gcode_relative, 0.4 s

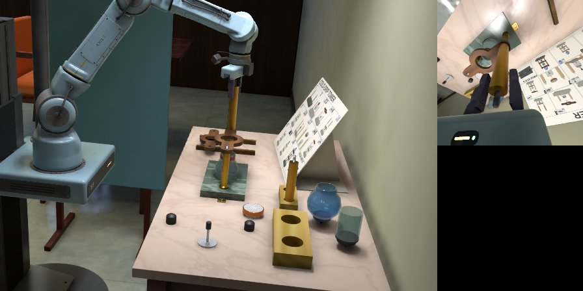R 588 128 267, 0 0 -100, 38 92 0, 34. Camera 671 -1547 702, -7 94 -35, 99 10 7

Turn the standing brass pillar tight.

G91 G1 X-13.0 Y-0.9 Z0.0 A0.0 B0.0 C46.8 S33.9
